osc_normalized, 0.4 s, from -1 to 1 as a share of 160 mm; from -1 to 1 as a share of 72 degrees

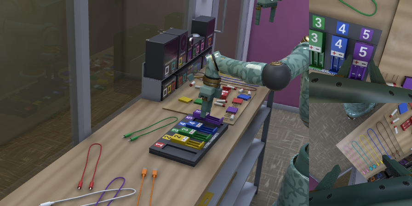R 479 -185 1110, 0 0 -100, 19 98 0, 110. L 378 492 860, 5 9 -99, 18 -98 -8, 41. Base. Camera -379 1810 1555, 56 -73 -40, -78 -62 4

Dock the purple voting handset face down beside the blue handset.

[0.000, 0.000, 0.000, 0.000, 0.000, 0.000, -1.00, -0.007, -0.003, -0.036, 0.000, 0.000, 0.000, 0.40, 0.000, 0.000, 0.000]
